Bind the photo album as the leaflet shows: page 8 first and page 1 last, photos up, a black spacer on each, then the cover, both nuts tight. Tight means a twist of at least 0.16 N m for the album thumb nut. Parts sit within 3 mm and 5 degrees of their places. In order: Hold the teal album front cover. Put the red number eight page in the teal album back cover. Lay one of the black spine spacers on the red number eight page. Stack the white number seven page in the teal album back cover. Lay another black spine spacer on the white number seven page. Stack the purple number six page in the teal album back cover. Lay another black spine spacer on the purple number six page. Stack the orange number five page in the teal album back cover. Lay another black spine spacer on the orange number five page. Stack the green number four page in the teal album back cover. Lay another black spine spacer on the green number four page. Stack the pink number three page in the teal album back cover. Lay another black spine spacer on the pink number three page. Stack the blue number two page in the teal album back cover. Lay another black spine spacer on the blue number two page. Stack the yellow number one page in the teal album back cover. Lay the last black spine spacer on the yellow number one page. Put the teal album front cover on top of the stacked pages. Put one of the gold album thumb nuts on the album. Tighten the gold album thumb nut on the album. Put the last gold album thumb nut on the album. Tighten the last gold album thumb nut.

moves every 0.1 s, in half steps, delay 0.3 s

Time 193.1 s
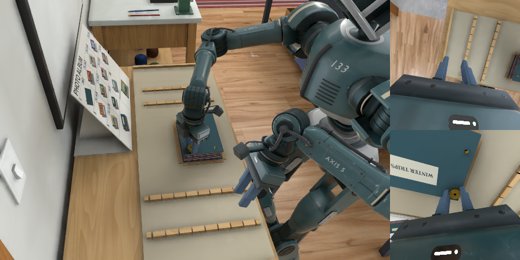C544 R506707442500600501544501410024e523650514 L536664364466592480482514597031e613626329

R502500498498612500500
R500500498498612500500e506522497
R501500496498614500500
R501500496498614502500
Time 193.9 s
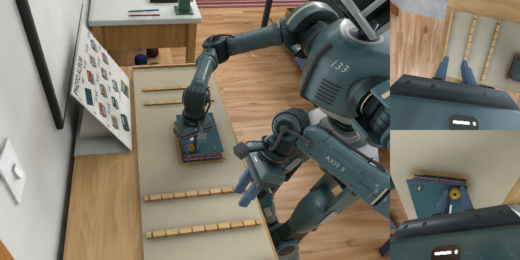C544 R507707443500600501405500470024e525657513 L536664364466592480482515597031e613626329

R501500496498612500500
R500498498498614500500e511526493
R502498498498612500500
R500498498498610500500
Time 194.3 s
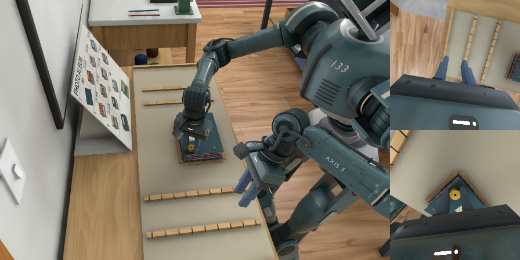C544 R506708442500600500415499552023e527661513 L536664364466592480482514597031e613626329

R500498498498612500500e506512499
R500498498498614502500e502504498
R500498498498612502500
R500498498498614500500e500500500
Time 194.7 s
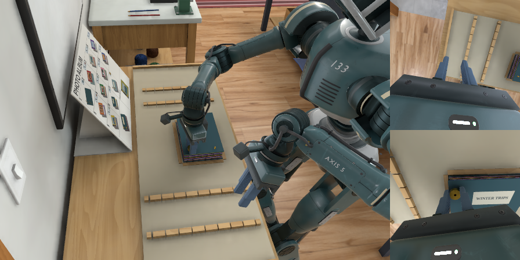C544 R506708443500600501484499599023e529665512 L536664364466592480482514597031e613626329

R501498496498610500500
R501498496498596502500e498496502
R501498496498574502500
R500498498498544502500
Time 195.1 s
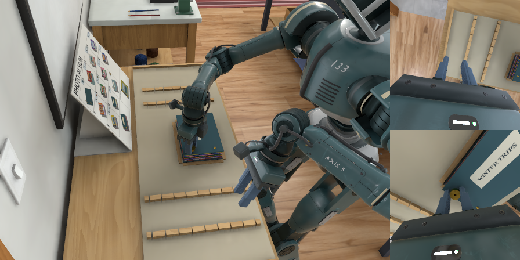C544 R506708443500600501564499577023e529666511 L536664364466592480482515597031e613626329

R500498498498516502510
hold
hold
R500500500500500500500
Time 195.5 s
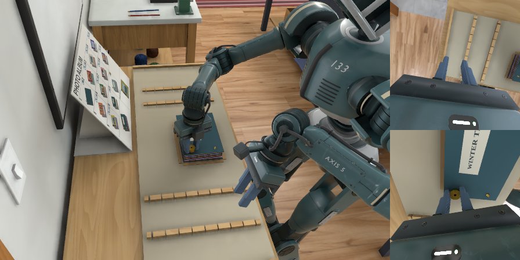C544 R506708443500600501587500549026e529666511 L536664364466592480482514597031e613626329

hold
R500500500500494500500
R500500500500482500500
R500500500500450500500
R498498500500418500500
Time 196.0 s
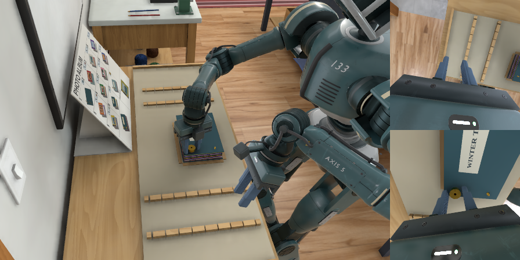C544 R507707442499600501587500549033e529666511 L536664364466592480482514597031e613626329

R498498500500400500500
R500500500502392500500
R500500500502388500500
R500500500502388500500
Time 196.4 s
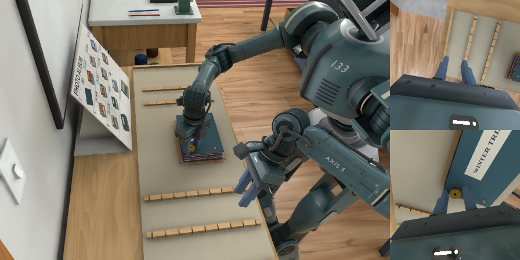C544 R506707442499600500556500583033e527663513 L536664364466592480482514597031e613626329

R500500502500388500500
R500500500500388498500
R500500500502388498500
R500500500502388500500
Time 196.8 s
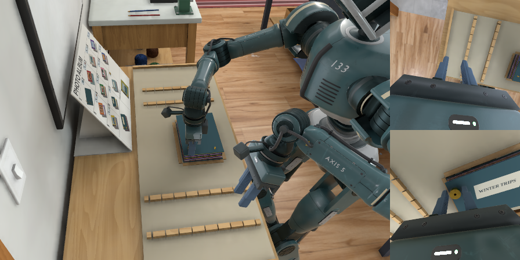C544 R507707442499600500474499597033e526658514 L536664364466592480482514597031e613626329

R500500500500388500500
R500500502500388500500
R500500502502388500500
R500500500502390500500
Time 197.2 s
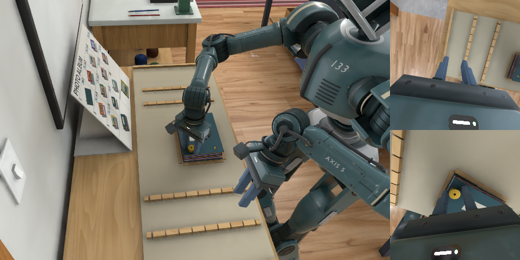C544 R507707442499600500410499544033e524654514 L536664364466592480482514597031e613626329

R500500498500388498500
R500500500500388498500
R498498502502386500500
R500500500502386500500
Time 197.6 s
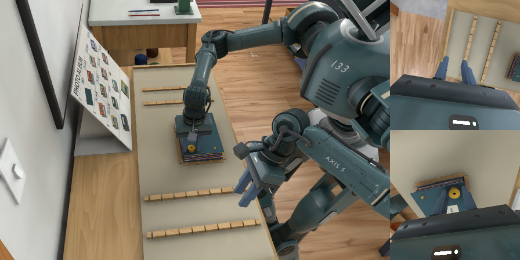C544 R507707442499600500408499460033e523651514 L536664364466592480482514597031e613626329

R500500498502388500500
R500500500502388498500
R500500500500388498500
R500500500500386500500
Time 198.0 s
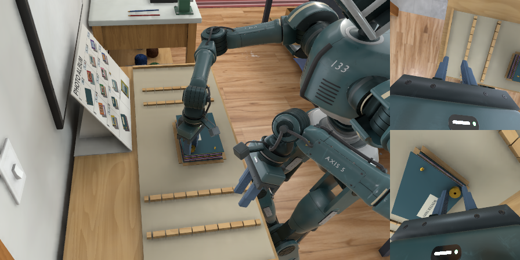C544 R506707442499600500470500404033e523648514 L536664364466592480482514597031e613626329

R500500500502390500500
R500500500502398500500
R500500500502428500500
R500500500500460500467
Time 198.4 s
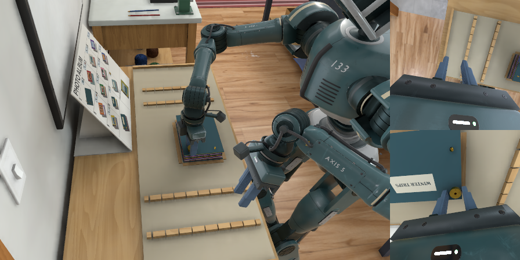C544 R506707442499600500553500415033e522645514 L536664364466592480482514597031e613626329

R500500500500482500500
hold
hold
hold
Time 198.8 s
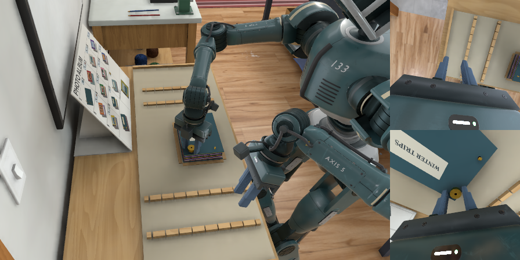C544 R507707442499600500586501448027e522645514 L536664364466592480482514597031e613626329

hold
R500500502500526500500
R500500502500554500500
R500500502500580500500
R500500502500600500500
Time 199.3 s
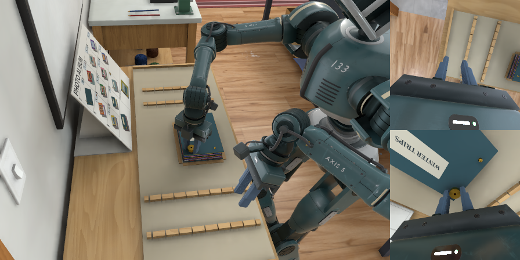C544 R507707442499600500585501447024e522645514 L536664364466592480482514597031e613626329

R500500502498610500500
R500500502498616500500e504518503
R500500502498612500500
R500500500498612502500
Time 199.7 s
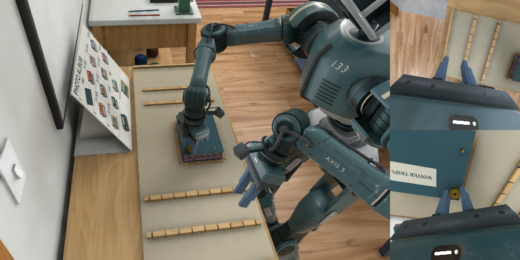C544 R507707442499600500535501406024e522646514 L536664364466592480482514597031e613626329

R500500500498612502500
R500500500498612500500
R500500500498614500500
R500500500498612502500
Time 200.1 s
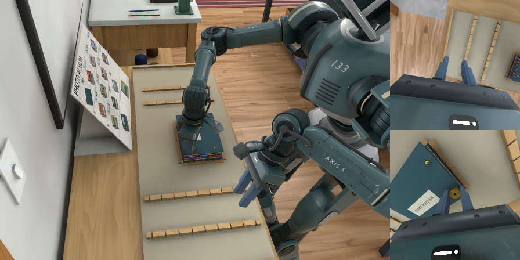C544 R507707442499600500452500412024e523650514 L536664364466592480482514597031e613626329

R500500500500612502500
R500500500500614502500
R500500500498612502500
R500500500498612502500
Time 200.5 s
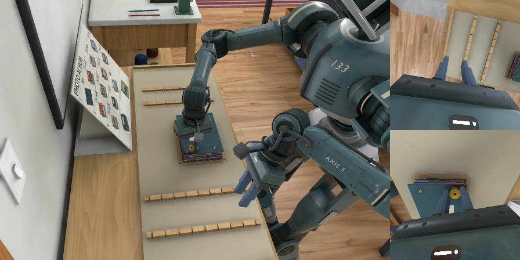C544 R507707442500600500402500479024e524652514 L536664364466592480482514597031e613626329

R500500500500614502500
R500500498500612500500
R500500498498612500500
R498500498498610502500
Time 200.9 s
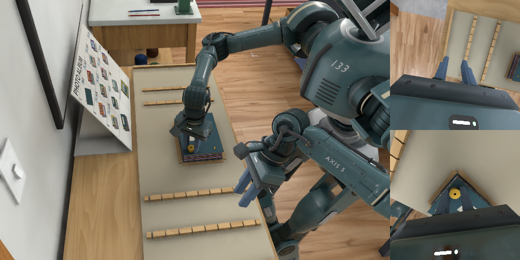C544 R507707442500600500421500561024e525655514 L536664364466592480482514597031e613626329

R498500498498610502500e509524495
R500500498498614500500
R500500498498612500500
R500500498498608500500
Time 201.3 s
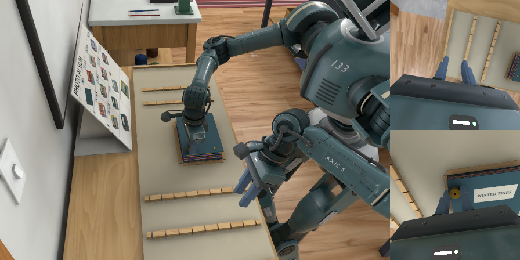C544 R507707442499600501494499600024e526660513 L536664364466592480482514597031e613626329

R500500498498596502500
R500500498498578502500
R500500498498544500500
R500500500500516500510
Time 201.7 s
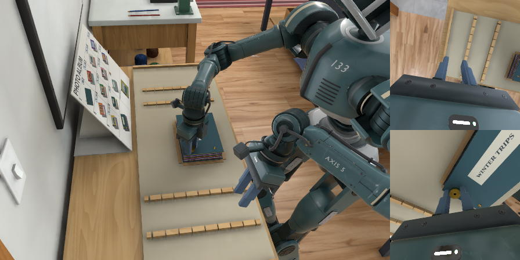C544 R507708442500600501570500571024e528664512 L536664364466592480482514597031e613626329

R500500500500502500509
hold
R500500500
R500500500500496500500
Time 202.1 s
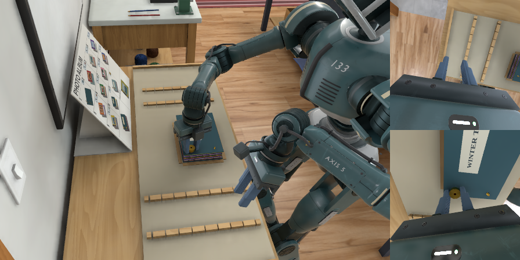C544 R506708442500600501588500548031e529665512 L536664364466592480482514597031e613626329

R500500500500476500500
R500500500500450500500
R500500500500422500500
R500500500500400500500
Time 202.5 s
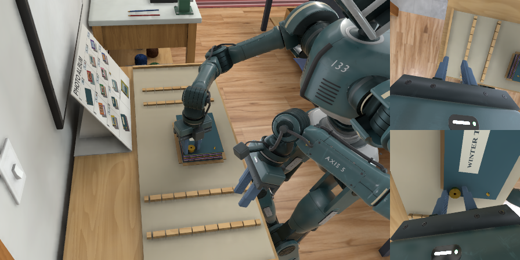C544 R507708442500600500583500555033e528665512 L536664364466592480482514597031e613626329

R500500500502390500500
R500500502502388500500
R498500502500386500500
R500500500500388500500
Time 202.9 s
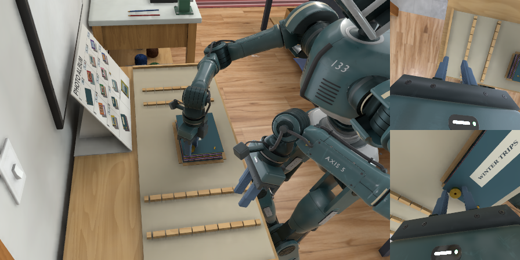C544 R507708442500600501528500596033e527661513 L536664364466592480482514597031e613626329

R500500500502388500500
R500500500502388500500
R500500500500388498500
R500500502500388498500
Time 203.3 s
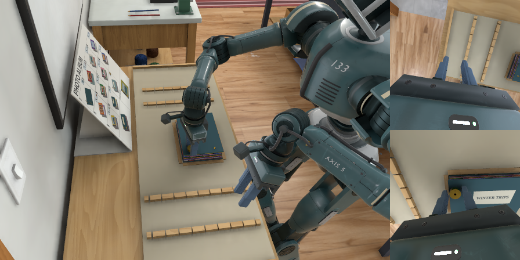C544 R506708442499600500445499583033e525656514 L536664364466592480482514597031e613626329

R500500500502388500500
R500500500502388500500
R500498500500386500500e498494502
R500500502500388500500
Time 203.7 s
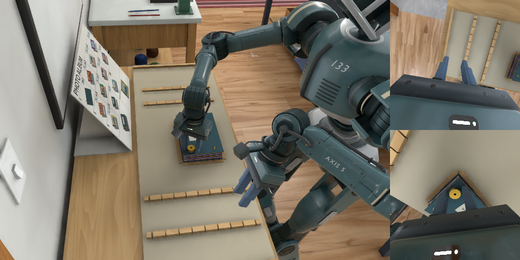C544 R506708442499600501401499513033e524653514 L536664364466592480482515597031e613626329

R500500500502388500500
R500500500502388498500
R500500500502388498500
R500500500500388500500
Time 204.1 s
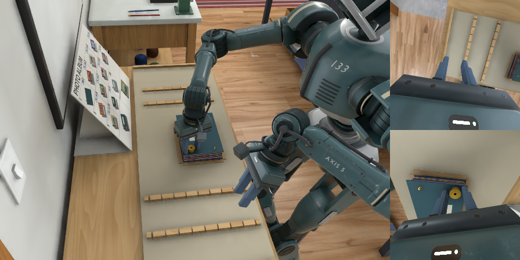C544 R506707442499600500426499433033e523650515 L536664364466592480482514597031e613626329

R500500500500388500500
R500500500502388498500
R500500500502390500500
R500500500502390500500
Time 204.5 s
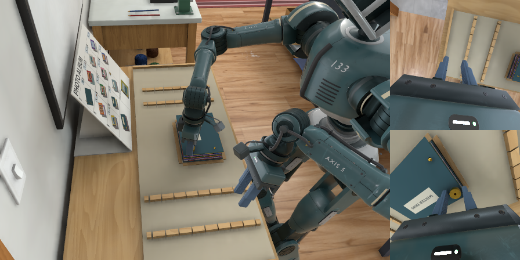C544 R507707442499600500503500400033e523648515 L536664364466592480482514597031e613626329

R500500500502404500500
R500500500500424498500
R500500500500456498500
R500500500500484500467
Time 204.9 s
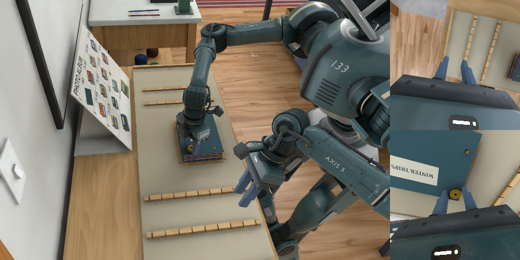C544 R507708442499600500574501433033e522645514 L536664364466592480482514597031e613626329

hold
hold
hold
hold
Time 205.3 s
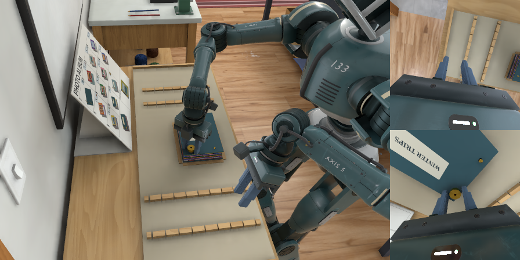C544 R507708442500600500586500449026e522645514 L536664364466592480482514597031e613626329

hold
R498500500500524500500
R498500500500552500500
R498500500500580502500
R498500500500600502500
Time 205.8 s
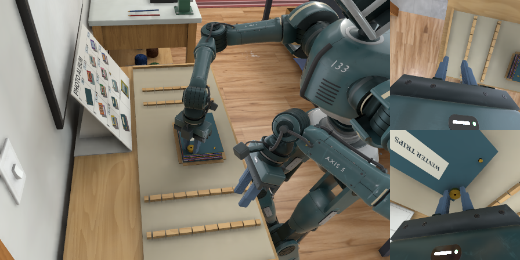C544 R507708442500600500582500443025e522645514 L536664364466592480482514597031e613626329

R498500500498610502500
R498500500498612502500
R498500500498614500500
R500500500498614500500
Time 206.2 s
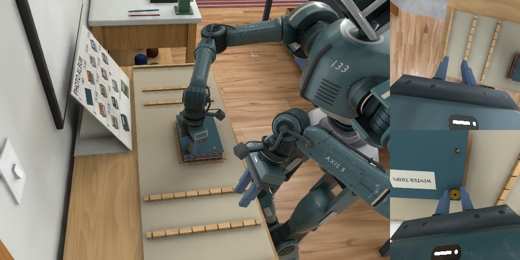C544 R507708442500600500525500403025e522647514 L536664364466592480482514597031e613626329

R500500500498610502500
R500500500498612502500
R500500500498612502500e504518501
R500500500498614500500
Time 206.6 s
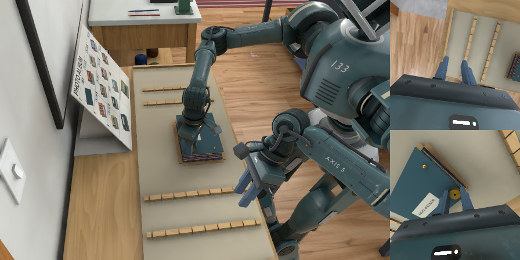C544 R507708442500600500442500418025e523649514 L536664364466592480482514597031e613626329

R500500500498612500500
R500500500498612502500
R500500500500614502500
R502500500500614502500
